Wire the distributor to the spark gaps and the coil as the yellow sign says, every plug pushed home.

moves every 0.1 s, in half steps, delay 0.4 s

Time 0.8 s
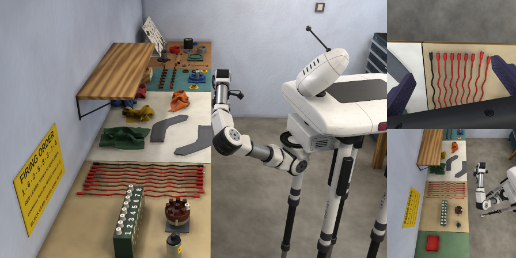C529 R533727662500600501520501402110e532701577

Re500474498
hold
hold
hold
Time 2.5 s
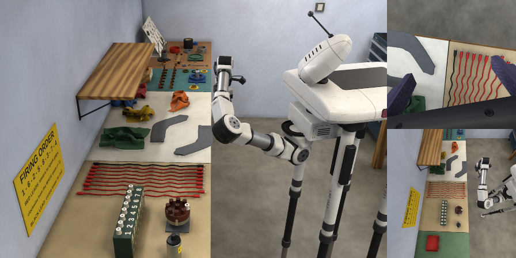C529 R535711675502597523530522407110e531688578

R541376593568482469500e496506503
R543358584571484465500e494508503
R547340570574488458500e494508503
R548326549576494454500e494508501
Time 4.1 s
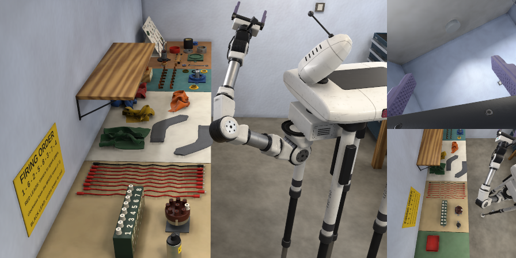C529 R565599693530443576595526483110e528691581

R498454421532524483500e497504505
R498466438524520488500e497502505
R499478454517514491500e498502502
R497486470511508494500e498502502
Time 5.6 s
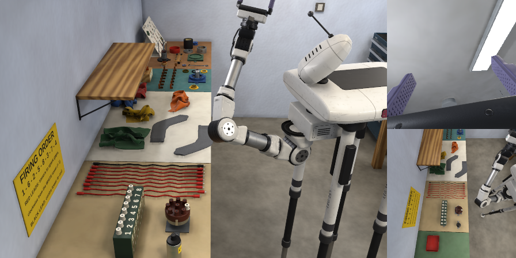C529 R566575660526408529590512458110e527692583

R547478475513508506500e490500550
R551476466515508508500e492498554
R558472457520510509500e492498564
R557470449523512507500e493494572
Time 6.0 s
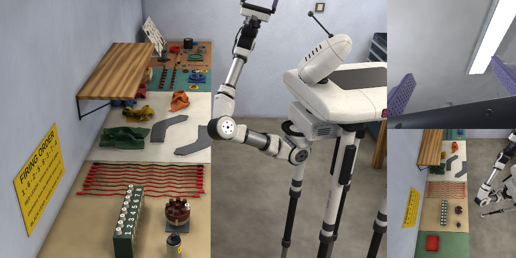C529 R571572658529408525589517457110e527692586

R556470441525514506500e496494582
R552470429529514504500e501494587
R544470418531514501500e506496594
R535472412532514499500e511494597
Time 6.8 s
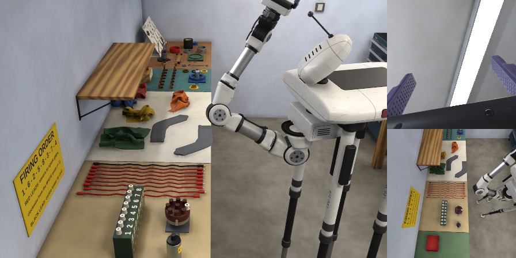C529 R590562638537408493580536452110e525690613

R452492410531520479500e548496604
R437496419529520475500e556496603
R421502431526520472500e564496599
R406506444524520470500e571496592
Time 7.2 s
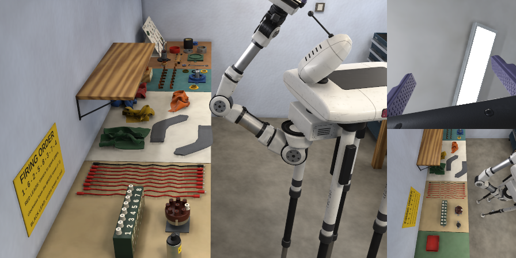C529 R591557616528411465577543453110e529689633

R387530426528522459500e569494578
R382580364538522448500e545492544
R388650285554518443500e518488509
R400704248569510449500e507484495
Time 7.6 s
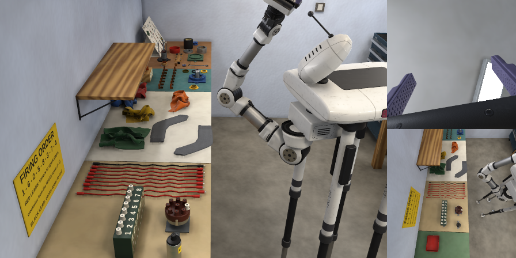C529 R577557601507416446577538450110e540688653

R412726271576502456500e514480498
R426730321573498462500e519480503
R439728364567496463500e519482505
R447724395563494462500e517484503
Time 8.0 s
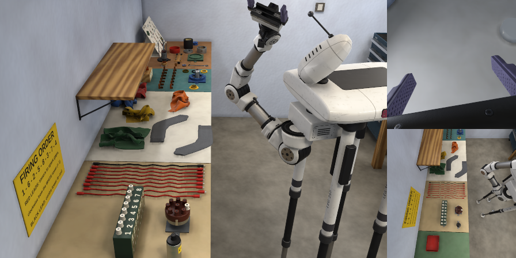C529 R554577571473438426582526449110e549687663

R458712424557494463500e514486502
R470694448549494464500e512488502
R479672469541496467500e510490502
R487648484534498470500e510492500
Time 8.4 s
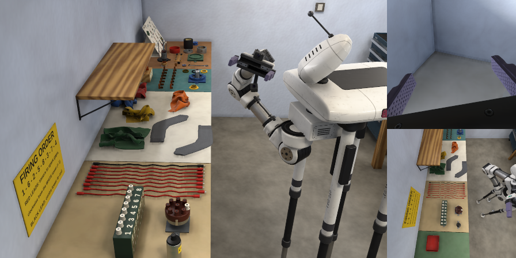C529 R539622537464487408589524462110e552684663

R491622493528498473500e508494501
R496598499523498476500e506494501
R498572502516500483500e504496501
R500548502510500488500e504498501
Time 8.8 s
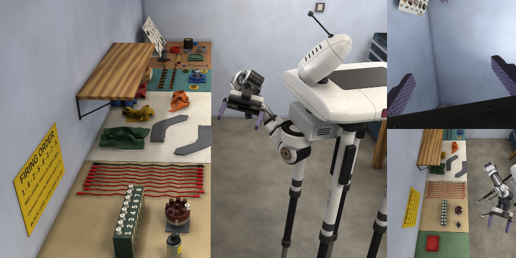C529 R533656528468521408594514470110e555681664

R500524502
R500508500504500497500
hold
hold
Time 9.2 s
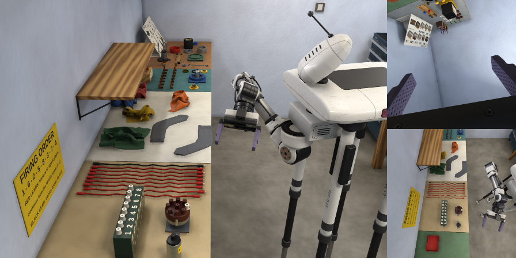C529 R532678528474541413596503472110e556680665

R500500500
hold
B504497497
B512491492
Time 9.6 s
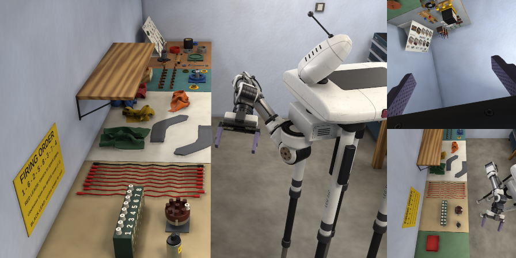C529 R532680528475544414596501472110e556680664

B524483484
B534476477
B543469471
B549464467
B554461463
B556459462
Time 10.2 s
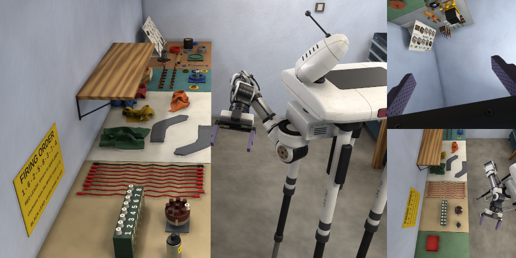C529 R526679532473544414596502470110e553680669

B556459462
B553461464
B548464466
B542469471
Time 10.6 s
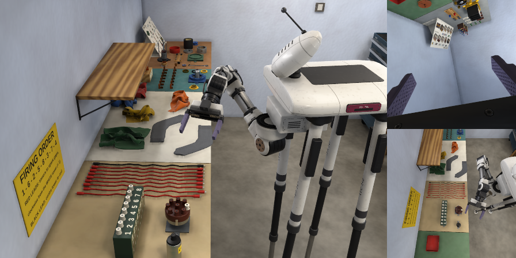C529 R498680555465544417593502462110e536680688

B534476477
B524484484
B512492491
hold
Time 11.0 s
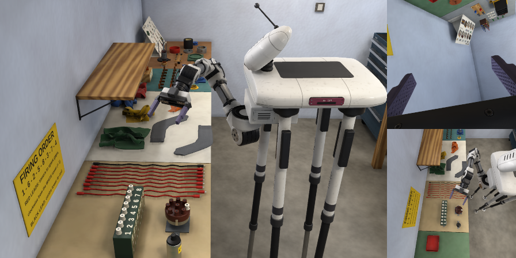C529 R467680584457544421588501453110e520680712

hold
hold
hold
hold
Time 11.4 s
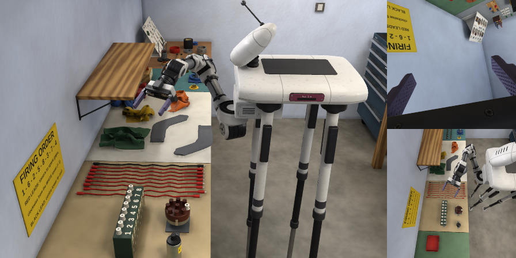C529 R453680599453544423586501449110e513680725

hold
hold
hold
E503501
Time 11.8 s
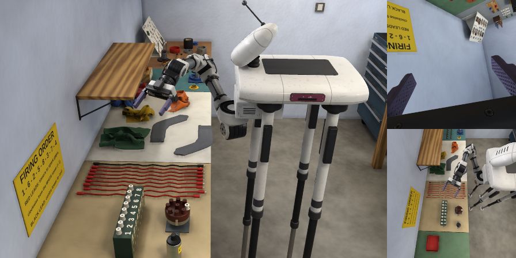C529 R454680598453544423586502449110e513680724

E521503
E551508
E586514
E612519
E619520
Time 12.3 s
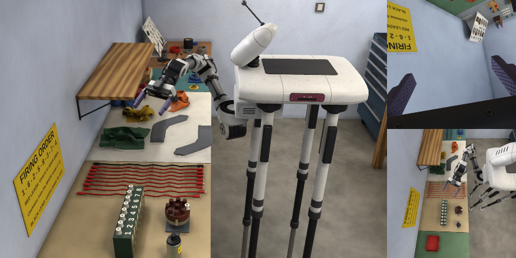C529 R454680599453544423586502448110e513680724

E606518
E575512
hold
hold
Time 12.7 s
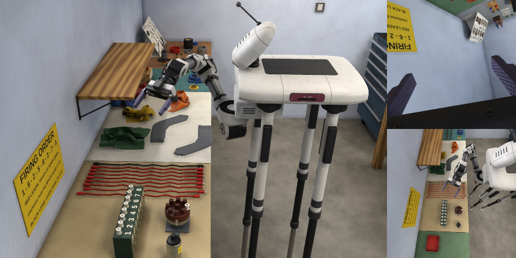C529 R454680599453544423586502448110e513680724

hold
hold
hold
hold
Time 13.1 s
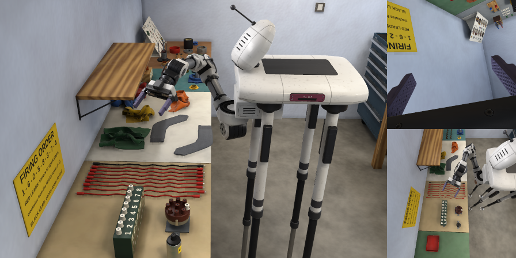C529 R454680599453544423586502448110e513680724

R507508504510506494500e497494495
R514520510517512488500e491490487
R525550514528516480500e481494485
R532582520533520475460e469502484
R541606527538524470460e455506481
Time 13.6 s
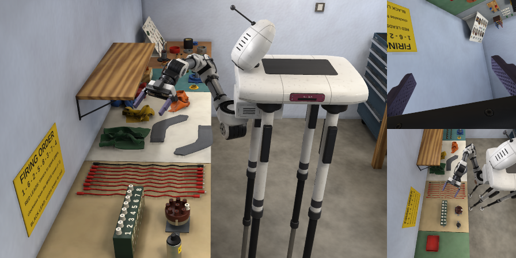C529 R454680599453544423586501448110e513680724

R544616530539528466460e447508474
R547618528538528462500e436512466
R549616529537528460460e428518459
R551614529535530457460e420526456
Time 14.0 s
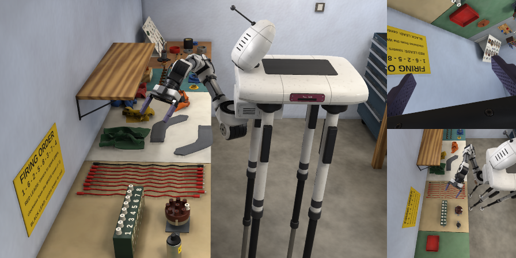C529 R459691602452564440579501438110e510679722

R552612529535530457462e415538452
R553610528531530456500e413556452
R555608526530530454500e416570455
R556608524527530451500e439560464
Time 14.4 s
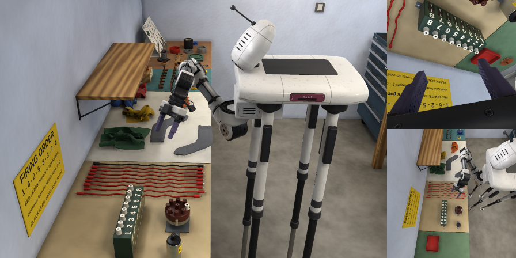C529 R469714608463587468565500424067e497682716

R558606525525530450500
R558602523523530450500
R558600523519530449500
R557598520515530448500
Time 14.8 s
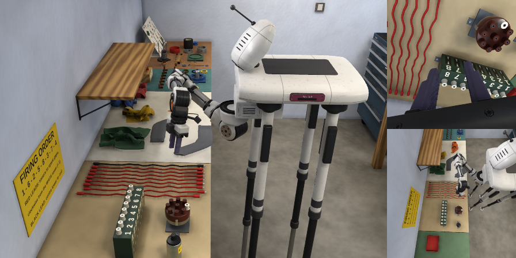C529 R478734613484598490550500413036e481693707

R555598518513530448500
R552598515509530447500e491584518
R545598511507530446500e498592524
R533592506504528451500
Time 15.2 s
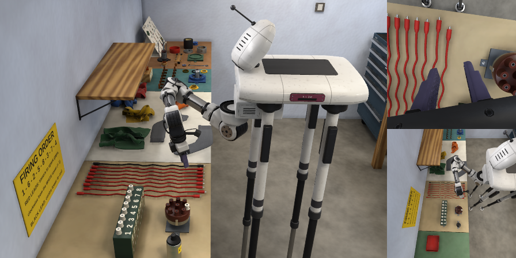C529 R491757618523597507528500404036e474702704

R522582503502524457500
R512562501499518469500
R506544500499512479500
R502522499499506489500
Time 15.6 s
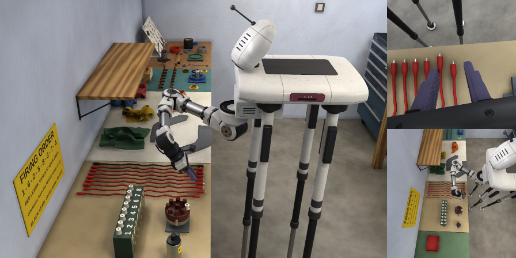C529 R502777621558581505507500400036e472718707

R500508500
hold
R498500500
hold
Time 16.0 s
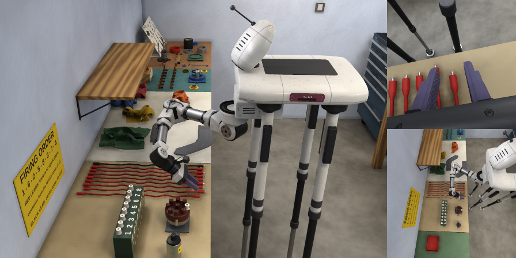C529 R504789621573568497496500400036e474734711

R500512500500502500484
R500532502501502496500
R501552504500500494500
R501564504500500494500e500534492
R500560502501500496500
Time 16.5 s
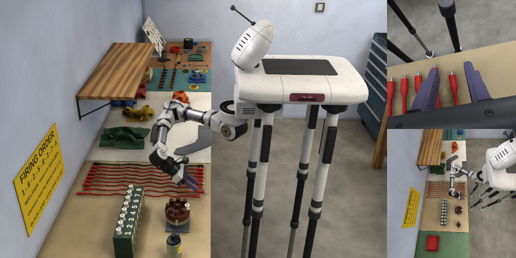C529 R504790621574567497496500400036e474735711

R500544502
R500524500500500500500
R502512500500500500480
R500506500
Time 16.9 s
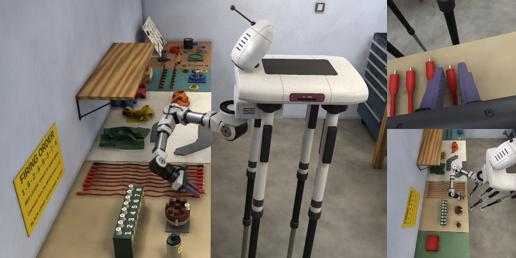C529 R504800622576564496495500400020e474741711

hold
hold
R500506498498502501500
hold
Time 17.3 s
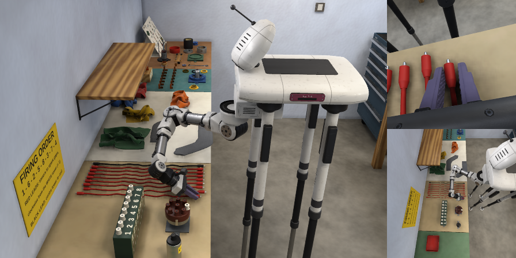C529 R504804622577564497495501400020e474744710

hold
hold
R493486496499500504500
R484466496500500510500
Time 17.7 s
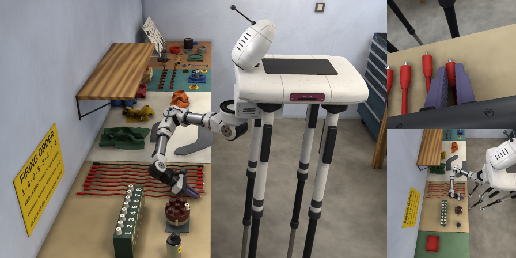C529 R504804622577563497495501400012e474744710

R477446494501500523500
R472438489501500537500
R467434473503500548500
R465434460503500552500e478396464
R464436452504500552500
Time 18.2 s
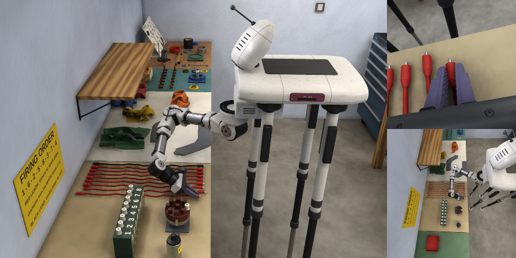C529 R503801622575566496495500400012e474742710

R464436448503500554500
R463438443503500554500
R461442441503500556500
R459446440503500556500e485430428
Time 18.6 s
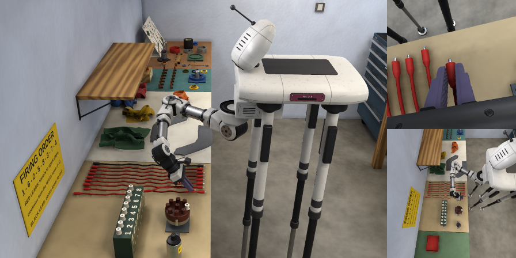C529 R497790618556583497495500400012e471725707

R458450438503500556500e477464420
R459458434503500556500e470488406
R461468426503500556500e472490390
R465478417503500556500e478488373
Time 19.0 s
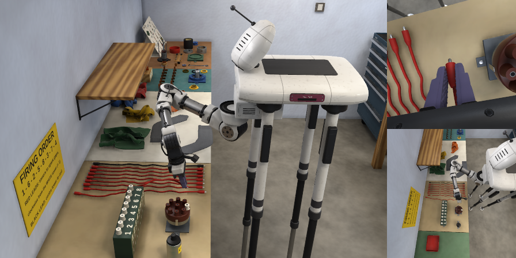C529 R489776606517598500495501400012e468705695

R468488414503500554500e482496366
R473506425502500552500e494494375
R477520443501500548500
R481526469501500537500
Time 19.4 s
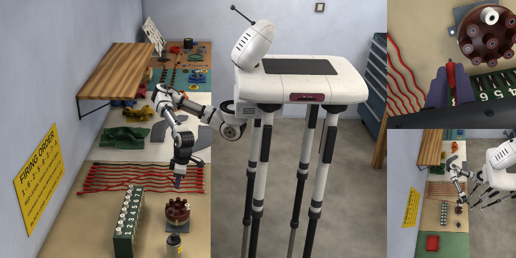C529 R480767593479598502495501400012e463700676

R487522486502500527500
R492514498
hold
hold
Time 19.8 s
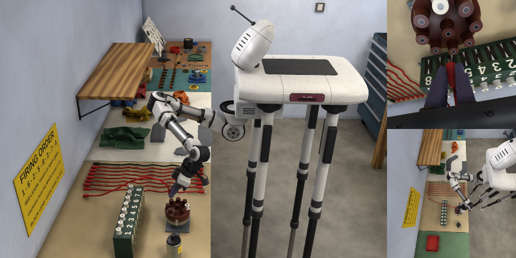C529 R475767578446584503495500400012e461698652

hold
hold
R499506504501500502500
R498512508
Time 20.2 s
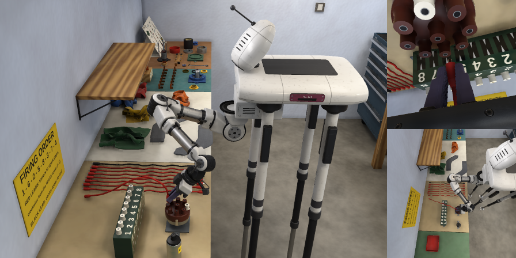C529 R473770576436577503495499400012e462697645

R498514508
R497510505
R497510503
R500512502
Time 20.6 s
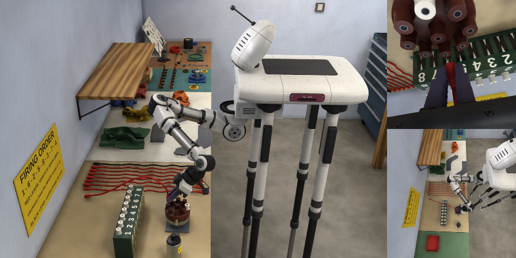C529 R473770576436577503495500400012e462698645

R500516500
R500520500500500498500
R500526500501500494500
R498532500500500492500e495514503
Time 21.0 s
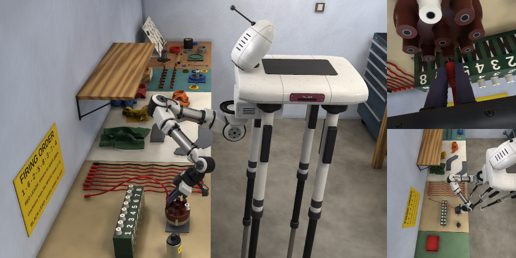C529 R472773577436576503495500400012e462699646

R498536500500498490500
R498540500
R500534500
hold
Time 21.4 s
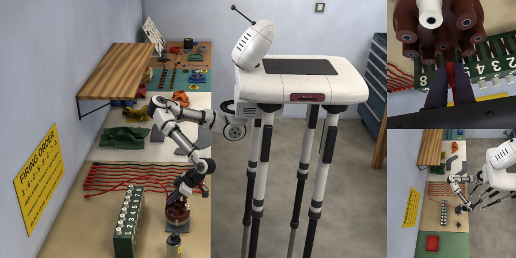C529 R472774577435576503495500400012e461700645

hold
R500520500501500494500
R500508500500500498510
R500504500500500498508
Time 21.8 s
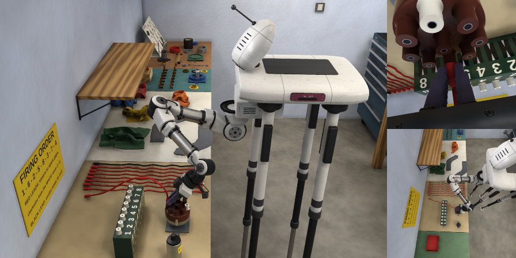C529 R472775577435576503495500400012e461700645

hold
hold
R504498499
R521486499500500500500
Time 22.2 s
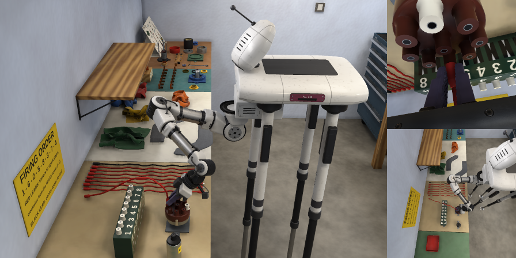C529 R472775577435576504495500400013e461700644

R540476497500496498500e508484483
R546474497500478490500e505482514
R537480501501460480500e495490561
R524488512506444467500e490508605
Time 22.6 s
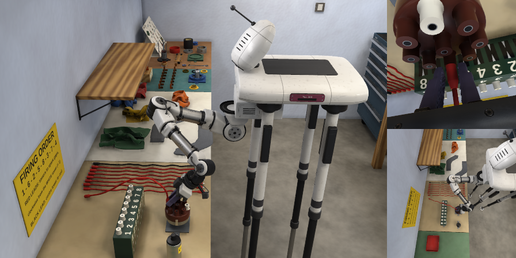C529 R473775577435576504495500400020e461700645

R514490526513436458512
R503490540517434457500
R489488551520434460531
R475490558523434466500
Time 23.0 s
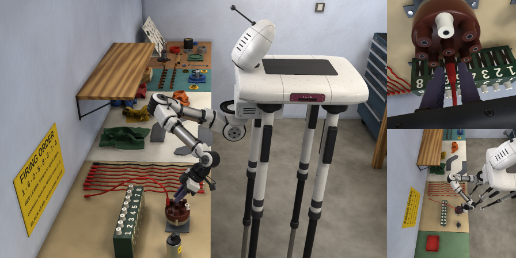C529 R480771577441580496509501400020e462698648

R459488564523434473540
R444488567521432482500e521530583
R434488568517432488500e523526574
R423490563515434491500e520524559
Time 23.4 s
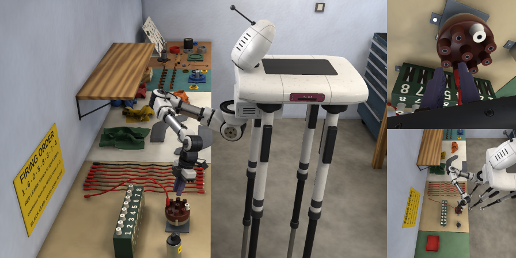C529 R481769586474596486556503417026e461704674

R413492559514436493500e516524545
R404494555513436497500e511518530
R399496549513436499500e506512516
R392498543515438499500
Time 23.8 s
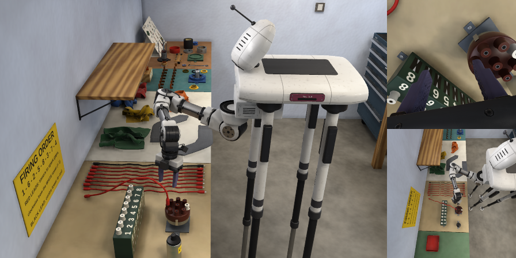C529 R469766599492599492587503451060e465711692

R388502538514440501500
R383508533516442504500e487502476
R380512528515442506500e485498469
R376516525517444506500e482498463
